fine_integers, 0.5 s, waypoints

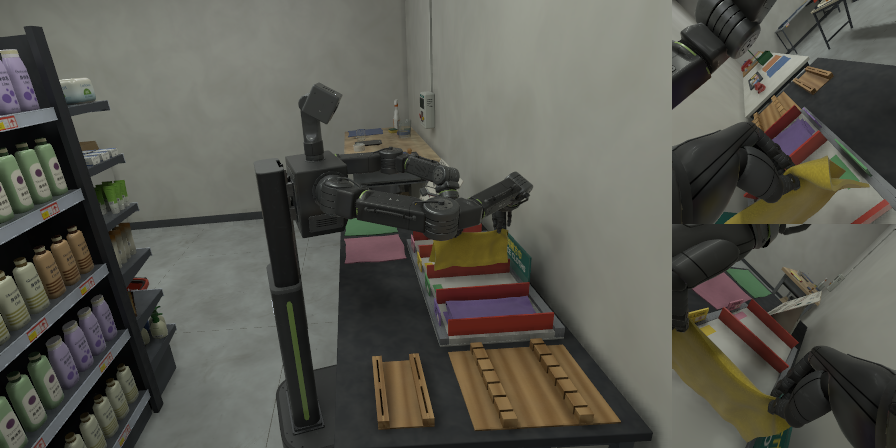R 601 -229 209, 1 3 -100, 24 97 3, 1, tips 13 26 104, 17 39 104, 3 39 105, -10 38 102, -24 40 92. L 438 -204 203, 0 0 -100, 24 97 0, 0, tips 13 -26 104, 18 -40 105, 4 -38 105, -10 -38 102, -24 -40 92. Base. Camera -160 -1373 782, 18 91 -37, 97 -23 -10
60057,-22891,20876,3858,31140,505,72,1320,2566,10427,1743,3900,10443,288,3896,10475,-1038,3833,10212,-2352,3961,9175,43764,-20411,20280,-3797,-31139,34,46,1316,-2577,10448,1807,-3990,10479,358,-3776,10500,-1028,-3817,10232,-2360,-3970,9216,0,0,0

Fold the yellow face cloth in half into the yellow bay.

59803,-23105,21005,3882,31111,529,0,1687,5807,8904,1552,2254,9485,440,3090,10036,-1038,3827,10212,-2342,3958,9175,43501,-20606,20366,-3796,-31160,-12,0,1707,-5933,8845,1476,-2121,9453,448,-2893,9968,-1019,-3879,10213,-2344,-4007,9214,1354,1596,1
